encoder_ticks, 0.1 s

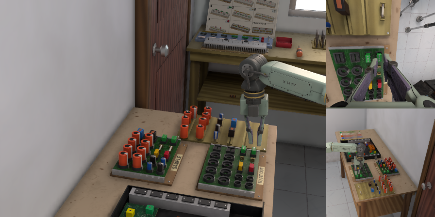R joints -37 107 83 100 69 101 66, 684 -105 77, -10 9 -99, -76 64 13, 14. Torso joints 567. Base. Camera 1544 940 809, -40 -81 -43, -90 44 3
1622,3267,2994,3181,2834,3192,2799,14,567,0,0,2048

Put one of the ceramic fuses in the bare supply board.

1699,3280,3009,3189,2783,3216,2714,14,567,0,0,2048
